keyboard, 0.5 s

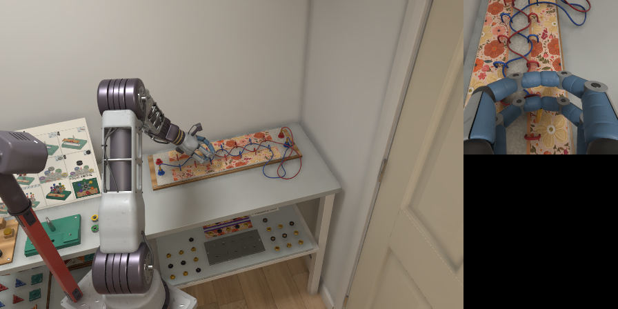R -133 1007 1143, 69 70 17, 26 -2 -97, 0, tips 18 -5 131, 18 4 131, -18 6 131, -18 -6 132. Camera 1082, -3 66 75, 100 5 0

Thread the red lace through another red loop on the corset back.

> a2 r2 w9
